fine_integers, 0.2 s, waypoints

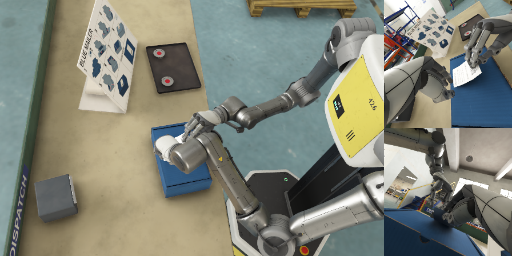R 566 -85 124, 69 50 -52, 52 14 84, 0, tips 18 45 134, 25 57 135, 7 56 135, -11 46 60. L 637 -17 133, 0 0 -100, -49 87 0, 18, tips 16 -34 134, 25 -67 135, 7 -68 135, -11 -43 72. Base. Camera 721 496 1141, -15 -52 -84, -99 9 11
56566,-8547,12425,13233,20749,12908,0,1772,4525,13351,2539,5746,13502,739,5583,13484,-1078,4622,6016,63733,-1664,13339,7967,-30339,32,1756,1577,-3373,13427,2539,-6718,13532,655,-6780,13517,-1074,-4319,7164,0,0,0

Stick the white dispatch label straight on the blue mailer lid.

56053,-8768,11343,13141,20664,12981,0,1572,6226,12651,2358,4894,13143,603,4640,12975,-1074,4542,6076,63977,-5790,12735,7992,-30384,55,1776,1562,-3379,13428,2615,-6725,13603,652,-6709,13515,-1076,-4319,7156,-3,-8,-3
